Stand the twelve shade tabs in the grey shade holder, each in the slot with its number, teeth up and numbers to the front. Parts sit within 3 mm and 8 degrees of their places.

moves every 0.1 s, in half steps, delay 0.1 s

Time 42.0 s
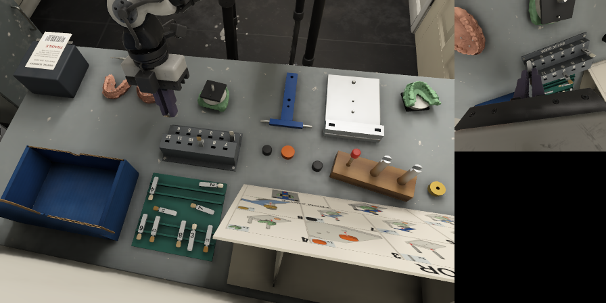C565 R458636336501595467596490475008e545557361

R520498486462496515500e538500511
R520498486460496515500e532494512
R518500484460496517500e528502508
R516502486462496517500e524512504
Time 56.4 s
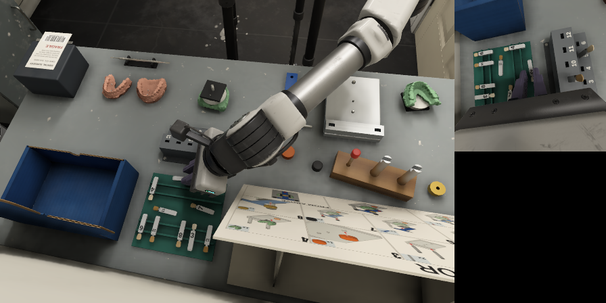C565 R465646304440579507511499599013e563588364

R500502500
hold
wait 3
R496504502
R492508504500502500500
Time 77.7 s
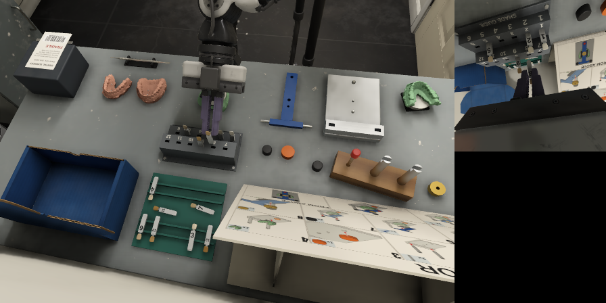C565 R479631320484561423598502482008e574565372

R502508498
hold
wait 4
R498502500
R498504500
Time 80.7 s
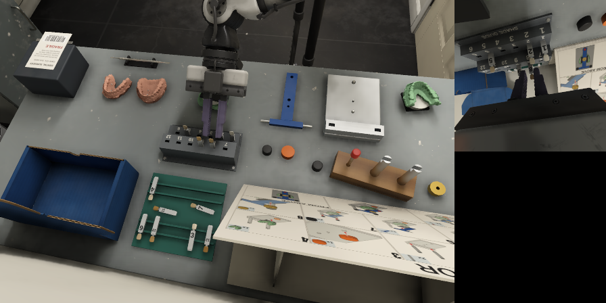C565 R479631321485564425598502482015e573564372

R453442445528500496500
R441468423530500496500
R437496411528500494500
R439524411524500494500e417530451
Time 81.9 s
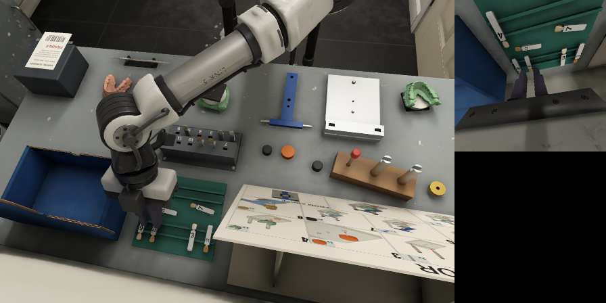C565 R450644279493593463598500482015e526576354

R498514494
R500506498
R500502500500500500500
hold
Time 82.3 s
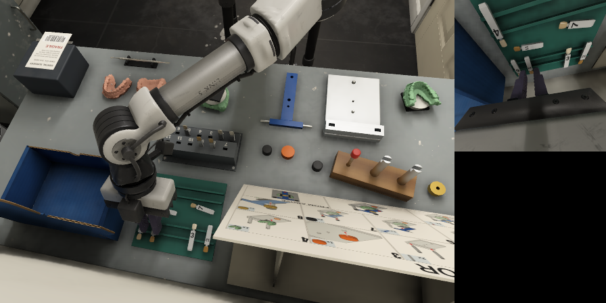C565 R450646278493593464598500482015e525578354

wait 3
R500506498
R500510496
R500514496
R500514498
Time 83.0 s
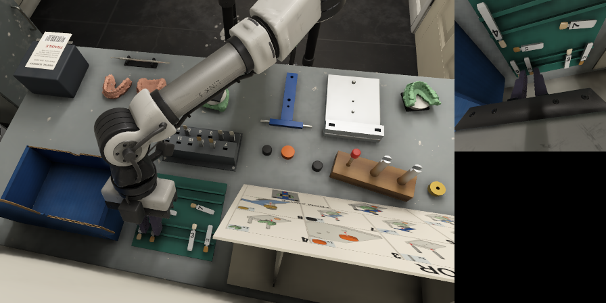C565 R450647277493593464598500482015e524579354

R500512500
R500508500
R500504500
hold
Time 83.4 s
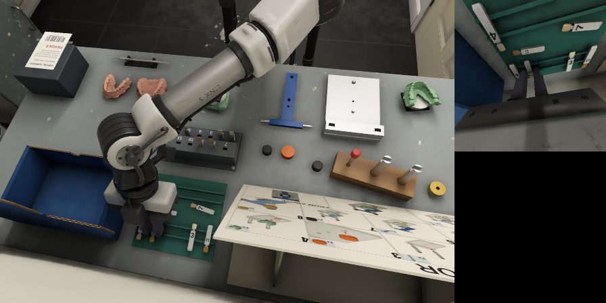C565 R450649277493593464598500482015e524580354

hold
R500500500500500500485
hold
hold
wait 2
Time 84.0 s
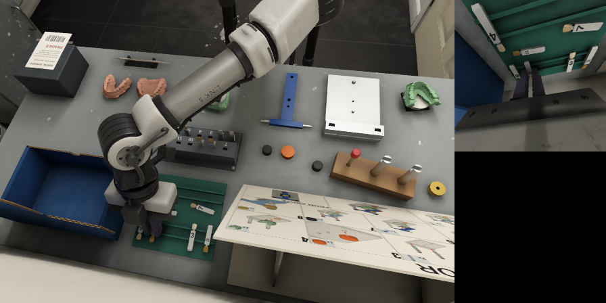C565 R450650277493593464598500482008e524580354

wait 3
R500490502
R500480508
R498470532500504500500
R495470560500508500500
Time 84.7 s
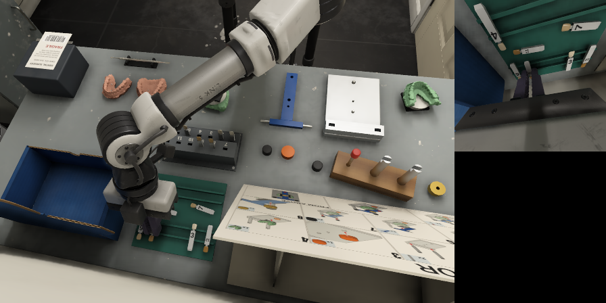C565 R450647278493593464598500482008e526577354

R491468586500510500500
R491466598502510500500
R492468604502512500500
R492470606502512500500
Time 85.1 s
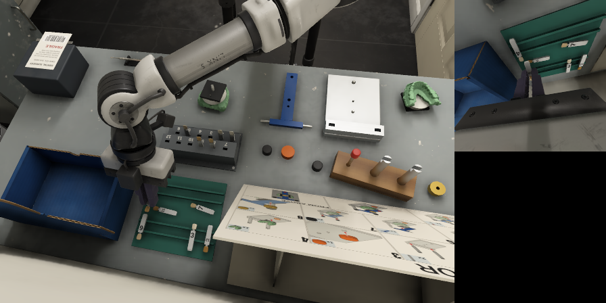C565 R448640295490593464597500475008e535570356

R490478608502510498500
R490486608502510498500
R490500608500510500500
R490510608500512500500e516496504
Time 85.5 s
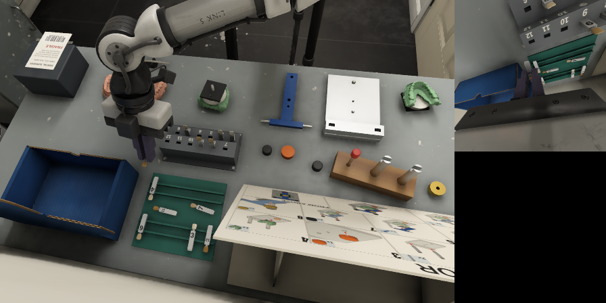C565 R447636316488593465595500468008e540564358

R490528604502512500500
R491544596502512500500
R493558580500510500500
R495560562500508500500
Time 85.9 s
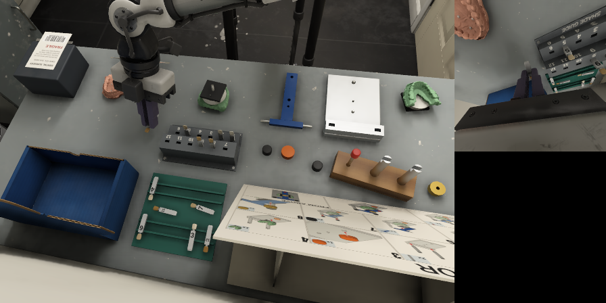C565 R445642337485593466592500461008e541566357

R497550538
R498534520
R498518508500502500500
R500510502
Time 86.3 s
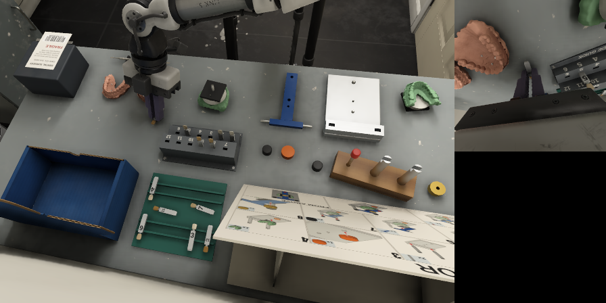C565 R444650344484593466591500458008e540569356

hold
hold
R500502500500500500510
R500502500500500500507
hold
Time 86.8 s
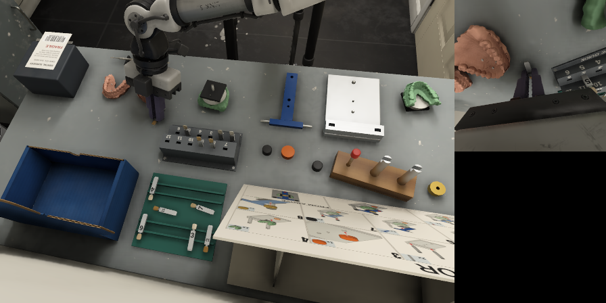C565 R444651344484593466590501457008e540570356

hold
hold
hold
R498502500504500498500
R498502500508500496500
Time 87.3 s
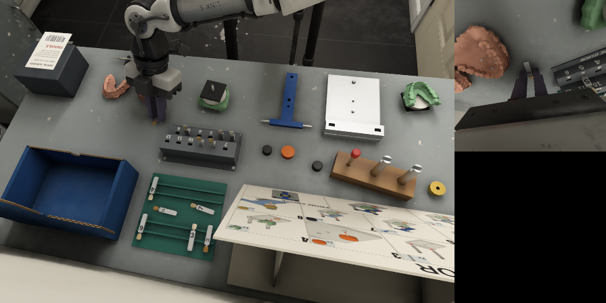C565 R444651344484593466590500457015e540570356

R498500500516500492500
R500498502526500488500
R500498502534500485500
R500496502536500483500
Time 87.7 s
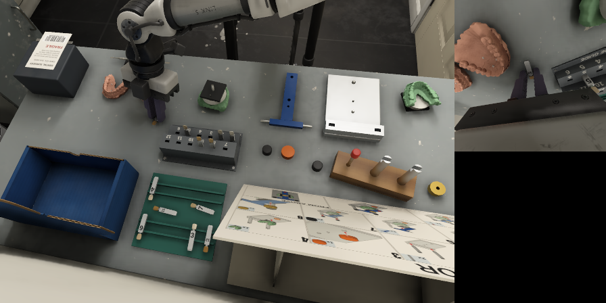C565 R444651344490597479590500457015e537570356

R500496500536500483500
R500496502536500483500
R500498502536500483500
R500498502536500483500
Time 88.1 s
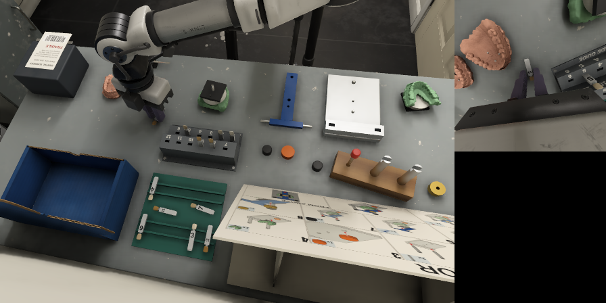C565 R445650344502600504590500457015e530574355

R500498500536500483500
R500500500538500483500
R498500500536500483500
R498502500536500483500
